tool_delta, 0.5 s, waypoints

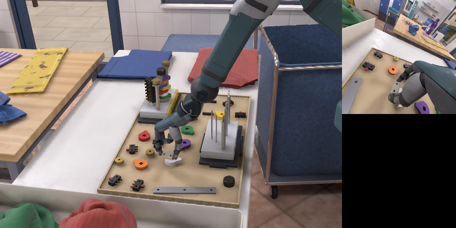R -48 745 1014, -3 97 -22, -84 9 53, 21, tips 16 22 124, 15 72 125, 6 44 64. Base. Camera 805, -3 52 86, 100 5 0

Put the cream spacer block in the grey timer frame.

R469473458561443418485t500509498i501490498m500501498 B500500500
